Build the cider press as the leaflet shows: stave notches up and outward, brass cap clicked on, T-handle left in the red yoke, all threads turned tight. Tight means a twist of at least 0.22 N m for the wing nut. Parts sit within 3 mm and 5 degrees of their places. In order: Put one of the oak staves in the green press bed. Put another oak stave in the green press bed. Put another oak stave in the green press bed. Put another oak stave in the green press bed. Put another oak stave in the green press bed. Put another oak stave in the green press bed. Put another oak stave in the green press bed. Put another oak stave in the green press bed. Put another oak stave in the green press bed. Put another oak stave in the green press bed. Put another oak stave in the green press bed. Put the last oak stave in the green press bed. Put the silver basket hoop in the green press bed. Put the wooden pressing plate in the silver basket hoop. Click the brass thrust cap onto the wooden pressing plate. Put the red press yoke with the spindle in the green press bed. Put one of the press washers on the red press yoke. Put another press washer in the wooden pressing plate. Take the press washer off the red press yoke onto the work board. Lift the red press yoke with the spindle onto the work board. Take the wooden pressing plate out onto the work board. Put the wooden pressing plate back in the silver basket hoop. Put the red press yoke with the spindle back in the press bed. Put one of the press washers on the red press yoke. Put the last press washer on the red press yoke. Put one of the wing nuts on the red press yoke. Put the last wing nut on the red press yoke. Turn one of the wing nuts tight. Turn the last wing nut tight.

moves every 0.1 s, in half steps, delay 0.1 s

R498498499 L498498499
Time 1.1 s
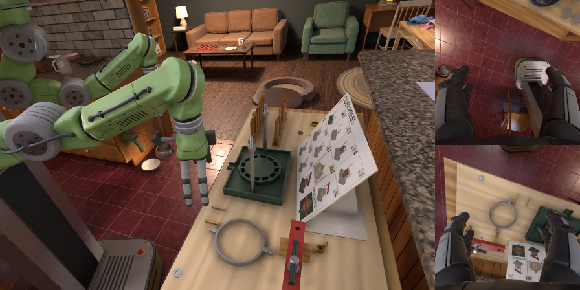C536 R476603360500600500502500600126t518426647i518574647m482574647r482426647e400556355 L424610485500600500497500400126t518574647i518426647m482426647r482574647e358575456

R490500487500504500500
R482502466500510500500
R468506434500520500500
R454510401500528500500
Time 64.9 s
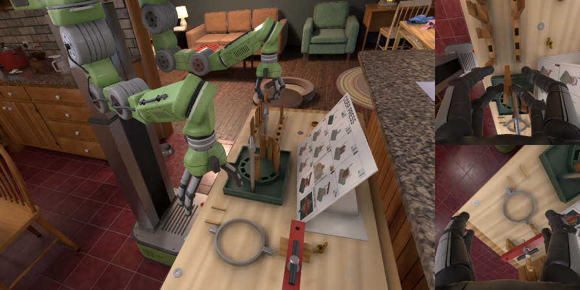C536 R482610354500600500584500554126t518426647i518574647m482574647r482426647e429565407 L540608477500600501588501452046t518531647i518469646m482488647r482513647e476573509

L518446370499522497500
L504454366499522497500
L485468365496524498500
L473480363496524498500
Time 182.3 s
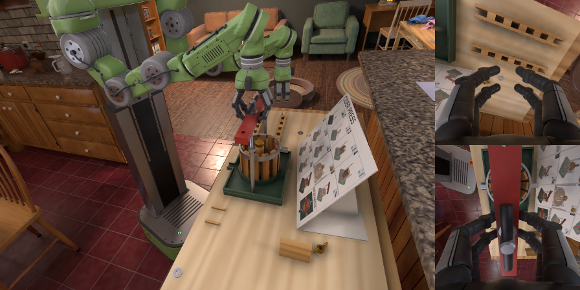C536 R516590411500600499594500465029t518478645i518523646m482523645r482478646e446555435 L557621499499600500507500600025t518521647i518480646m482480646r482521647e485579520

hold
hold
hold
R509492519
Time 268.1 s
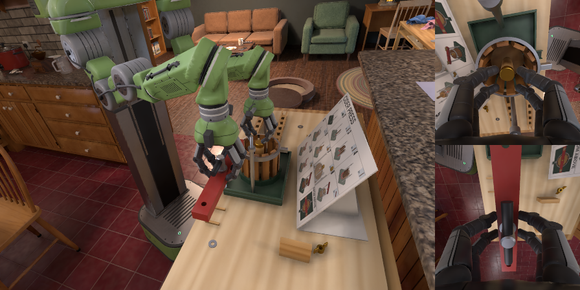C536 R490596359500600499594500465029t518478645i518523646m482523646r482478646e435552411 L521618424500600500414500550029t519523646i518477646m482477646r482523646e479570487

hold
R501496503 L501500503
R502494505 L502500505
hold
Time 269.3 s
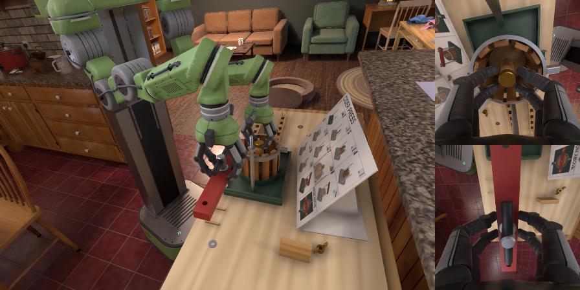C536 R491596359500600499594500465029t518478645i518523646m482523646r482478646e435552411 L522626424500600500414500551029t519523646i518477646m482477646r482523646e479574488

L497524503
L497510503
hold
hold
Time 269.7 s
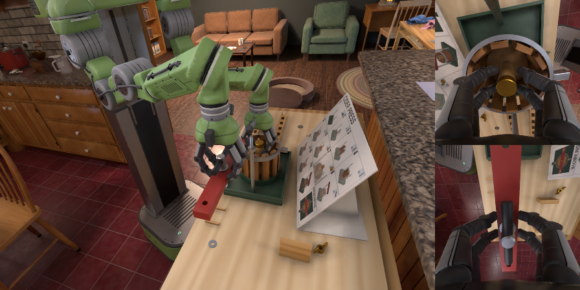C536 R491596359500600499594500465029t518478645i518523646m482523646r482478646e435552411 L522630424500600500414500551029t519523646i518477646m482477646r482523646e478577488

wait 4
L498496504
hold
hold
hold
Lt500496500i500505500m500505500r500495500
Lt500490500i500510500m500510500r500490500
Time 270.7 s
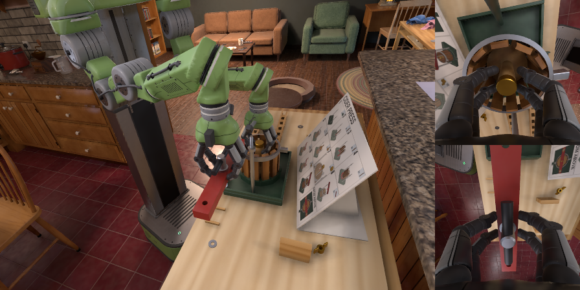C536 R491596359500600499594500465029t518478645i518523646m482523646r482478646e435552411 L522630424500600500414500551029t519523646i518477646m482477646r482523646e478577488

Lt500498500i500504499m500503499r500497499
L498498504t500495498i500509497m500509497r500491497
Lt500497500i500503500m500503500r500497500
Lt500497501i500499501m500499501
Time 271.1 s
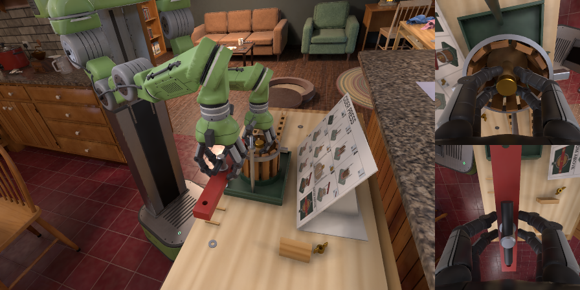C536 R491596359500600499594500465029t518478645i518523646m482523646r482478646e435552411 L522630424500600500414500551013t519516645i518486645m482486645r482514645e478577488

Li500496502m500495502r500504502
Lt500500499i500503499m500502499r500498499
Lt500497498i500509497m500509497r500493497
Lt500495497i500512495m500512496r500489496
Lt500497499i500507497m500506498r500494498
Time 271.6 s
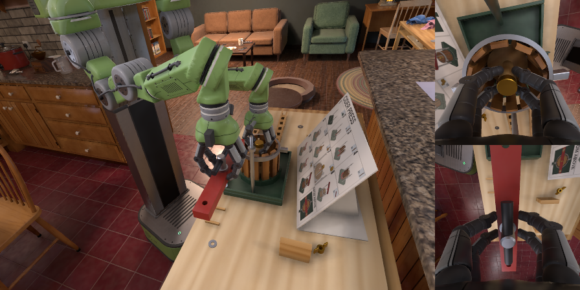C536 R491596359500600499594500465029t518478645i518523646m482523646r482478646e435552411 L522630424500600500414500551010t519514645i518487646m482486645r482513645e478577488

Lt500496499i500506498m500504499r500494498
Li500506498
Lt500496499i500507498m500504499r500493498
L498496504t499496499i500508498m500506499
L498494504t499495499i500509497m500506498r500493498
L500492504t499495498m500507497r500492497
Lt500494497i500510496m500508497r500491496
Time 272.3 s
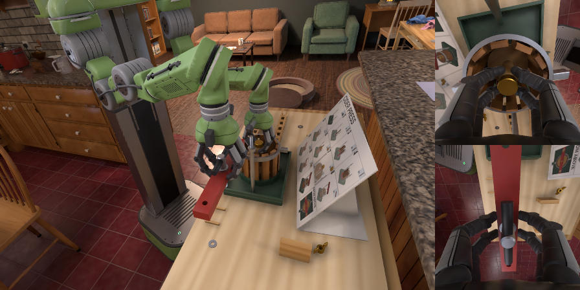C536 R491596359500600499594500465029t518478645i518523646m482523646r482478646e435552411 L522630424500600500414500551007t519512646i518489646m482489645r482512646e478577489

L500496504r500490496
L499500506i500510496
Lt499493498i500511496m500510497r500489496
L498500504i500512495m500510496
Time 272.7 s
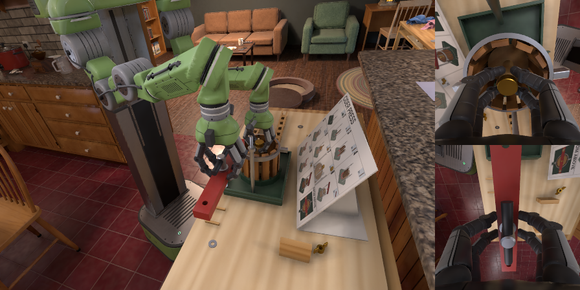C536 R491596359500600499594500465029t518478645i518523646m482523646r482478646e435552411 L522630424500600500414500551006t519511645i518489646m482489645r482511645e478577489

hold
Li500511495m500509496
Lt499495498i500509496m500507497r500491496
L498496504t499496499i500507498m500505498r500493498
Lt500497499i500506498m500504498r500494498
L501494503t500498499i500505498m500504499r500495498
L501496503i500504498m500503499r500496498
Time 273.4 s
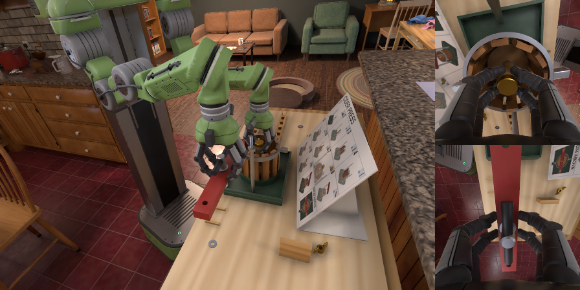C536 R491596359500600499594500465029t518478645i518523646m482523646r482478646e435552411 L522630424500600500414500551006t519511646i518489646m482489646r482512646e478577489

Lt499499499m500502499
L498500504i500503499r500496499
hold
hold
L498498504i500503499m500502500r500497499
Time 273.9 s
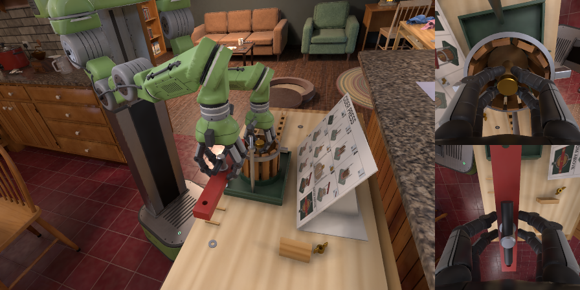C536 R491596359500600499594500465029t518478645i518523646m482523646r482478646e435552411 L522630424500600499414500551007t519512646i518489646m482489646r482512646e479577489

Ri500458477r500540478 Lt500499500i500501500m500501500r500499500
L498496504t500501500i500499500m500499500r500501500
Lt500502500r500502500
L498494504t500502500i500498500m500498500r500502500
L498490504t500503500i500498500m500497500r500503500
L498476504t500506500i500493500m500493500r500506500
R499492508 L498458504t499508500i500491499m500492500r500508500
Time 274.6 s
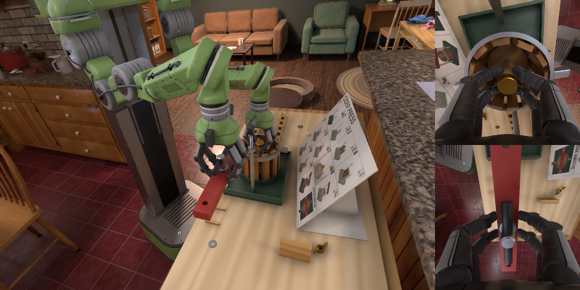C536 R491596359500600499594500465029t518478645i518523646m482523646r482478646e435552411 L522629424500600500414500551013t519515646i518486647m482486646r482515646e479576489

R501488529 L505440504500498500500t499505500i500493500r500506500e510470491
R504484556500498500500 L515432506i500497500r500503500e518466484
R514480593500496500500 L543440512500494500500
R525478622 L571458522500492500500
